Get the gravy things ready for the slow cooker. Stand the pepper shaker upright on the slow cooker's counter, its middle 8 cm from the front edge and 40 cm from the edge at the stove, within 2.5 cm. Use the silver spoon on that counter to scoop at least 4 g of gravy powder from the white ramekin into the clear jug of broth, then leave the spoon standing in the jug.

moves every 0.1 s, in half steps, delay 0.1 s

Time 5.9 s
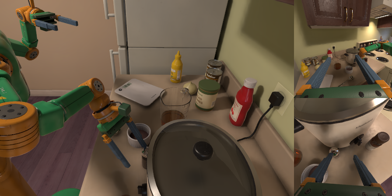C537 R492616330548583473441509420069e444555300 L426543417587506451451495413080e352584458

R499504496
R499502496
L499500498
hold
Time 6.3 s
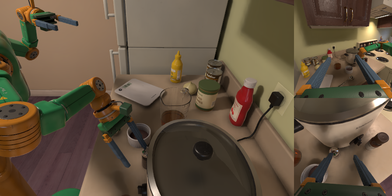C537 R492616330547584473441507420069e444555300 L426543417587506451451495413080e352584458

R494498500499500503472
R492488503
R496480512499500504508
R506482530496496508500
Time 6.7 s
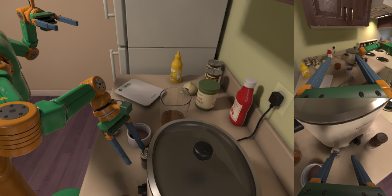C537 R491614330546584472441506420044e444555300 L426543417587506451451495413080e352584458

R511488540495494510534
R513494538495494510500
R508500525496496508500 L496500501
R502500512
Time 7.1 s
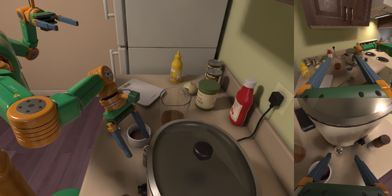C537 R494612337541586471443500418076e450557307 L427543417587506451452495413080e352584458

hold
hold
hold
hold
